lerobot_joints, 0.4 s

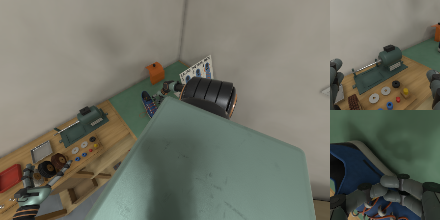R joints -10 47 67 75 -45 135, 422 -551 874, 43 14 -89, -87 -20 -45, 0, tips 0 -5 130, 12 2 131, -12 4 131. L joints 5 12 87 86 -53 -1, 588 133 1075, 62 -76 -19, -78 -59 -20, 126, tips 0 75 145, 12 -74 147, -12 -74 147. Torso joints 901. Base. Head -62 57. Camera 85 -63 1649, 25 -48 -84, -89 -46 0
{"right_j1.pos": -10.1, "right_j2.pos": 47.4, "right_j3.pos": 67.4, "right_j4.pos": 75.4, "right_j5.pos": -45.1, "right_j6.pos": 135.4, "right_grip.pos": 0, "right_thumb_x.pos": 0.0, "right_thumb_y.pos": -5.3, "right_thumb_z.pos": 130.0, "right_index_x.pos": 11.5, "right_index_y.pos": 2.2, "right_index_z.pos": 130.5, "right_middle_x.pos": -11.5, "right_middle_y.pos": 4.3, "right_middle_z.pos": 131.5, "left_j1.pos": 4.7, "left_j2.pos": 11.8, "left_j3.pos": 87.0, "left_j4.pos": 86.4, "left_j5.pos": -52.8, "left_j6.pos": -1.2, "left_grip.pos": 100, "left_thumb_x.pos": 0.0, "left_thumb_y.pos": 75.1, "left_thumb_z.pos": 145.4, "left_index_x.pos": 11.5, "left_index_y.pos": -74.1, "left_index_z.pos": 146.5, "left_middle_x.pos": -11.5, "left_middle_y.pos": -74.1, "left_middle_z.pos": 146.5, "t1.pos": 901.1, "forward.pos": 0.0, "left.pos": 0.0, "turn_left.pos": 0.0, "pan.pos": -62.4, "tilt.pos": 57.2}

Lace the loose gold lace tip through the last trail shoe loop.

{"right_j1.pos": -9.0, "right_j2.pos": 47.8, "right_j3.pos": 62.7, "right_j4.pos": 79.6, "right_j5.pos": -45.0, "right_j6.pos": 129.5, "right_grip.pos": 0, "right_thumb_x.pos": 0.0, "right_thumb_y.pos": -0.4, "right_thumb_z.pos": 127.0, "right_index_x.pos": 11.5, "right_index_y.pos": -1.3, "right_index_z.pos": 128.6, "right_middle_x.pos": -11.5, "right_middle_y.pos": -0.7, "right_middle_z.pos": 128.5, "left_j1.pos": 4.7, "left_j2.pos": 11.8, "left_j3.pos": 87.0, "left_j4.pos": 86.4, "left_j5.pos": -52.8, "left_j6.pos": -1.2, "left_grip.pos": 100, "left_thumb_x.pos": 0.0, "left_thumb_y.pos": 75.2, "left_thumb_z.pos": 145.4, "left_index_x.pos": 11.5, "left_index_y.pos": -74.1, "left_index_z.pos": 146.5, "left_middle_x.pos": -11.5, "left_middle_y.pos": -74.1, "left_middle_z.pos": 146.5, "t1.pos": 901.1, "forward.pos": 0.0, "left.pos": 0.0, "turn_left.pos": 0.0, "pan.pos": -62.3, "tilt.pos": 57.2}
